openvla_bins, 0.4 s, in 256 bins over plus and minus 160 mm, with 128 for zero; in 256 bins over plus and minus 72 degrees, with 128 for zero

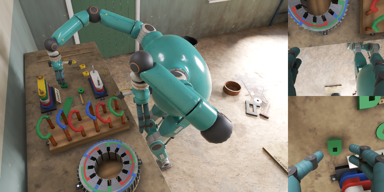R -499 -103 1202, -3 72 69, 25 68 -69, 47, tips 0 -32 146, 12 32 147, -12 32 146. L -16 67 753, -3 71 70, -25 -68 69, 126, tips 0 75 145, 12 -74 147, -12 -74 147. Base. Camera 846, 3 -71 -70

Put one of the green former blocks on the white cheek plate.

128 144 147 128 127 127 96 128 128 128 128 128 128 128 128 128 128 128 128 128 128 128 255 128 128 128 128 128 128 128 128 128 128 128 128
